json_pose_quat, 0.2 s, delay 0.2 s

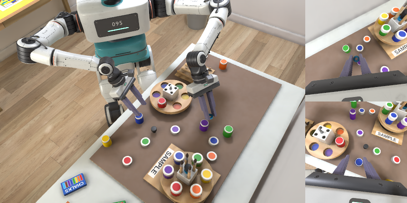R 485 19 855, 29 39 -87, 80 -60 0, 55. L 620 303 877, 48 15 -86, 30 -95 0, 25. Base. Camera 1188 -25 1790, -61 9 -79, 22 97 -6
{"right": {"position": [0.485, 0.019, 0.855], "rotation": [0.114, -0.865, -0.434, -0.223], "gripper": 0.055}, "left": {"position": [0.620, 0.303, 0.877], "rotation": [0.040, -0.954, -0.146, -0.260], "gripper": 0.025}, "base": [0.000, 0.000, 0.000]}

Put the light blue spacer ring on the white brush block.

{"right": {"position": [0.496, 0.005, 0.838], "rotation": [0.116, -0.861, -0.436, -0.234]}, "left": {"position": [0.539, 0.255, 0.905], "rotation": [0.059, -0.941, -0.218, -0.252], "gripper": 0.000}}
